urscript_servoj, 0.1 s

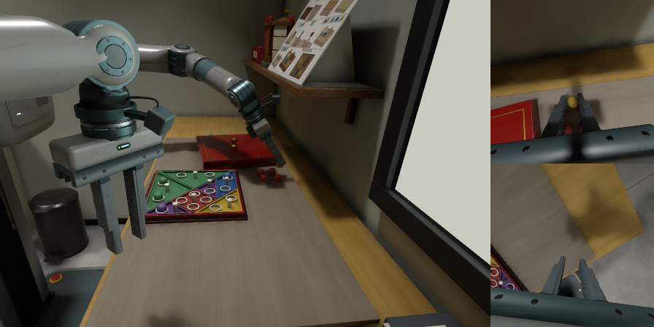R joints 101 76 -96 120 -85 93 -96, 470 -440 969, 0 0 -100, -64 -76 0, 31. L joints 89 14 -102 73 -119 64 -110, 832 51 882, 53 1 -85, 1 -100 -1, 24. Torso joints 674. Base. Camera 598 -800 1247, 12 91 -40, 99 -12 4
servoj([1.7612, 1.3320, -1.6734, 2.0990, -1.4916, 1.6208, -1.6748]) # right
rq_move(194) # right
servoj([1.5523, 0.2496, -1.7856, 1.2818, -2.0700, 1.1140, -1.9150]) # left
rq_move(207) # left
set_torso([0.674])
set_base([0.000, 0.000, 0.0000])

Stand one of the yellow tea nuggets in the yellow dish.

servoj([1.7610, 1.3316, -1.6735, 2.0981, -1.4920, 1.6208, -1.6750]) # right
servoj([1.5788, 0.3051, -1.7804, 1.5000, -2.0517, 1.0517, -2.0559]) # left
rq_move(213) # left
set_base([0.000, 0.000, 0.0001])
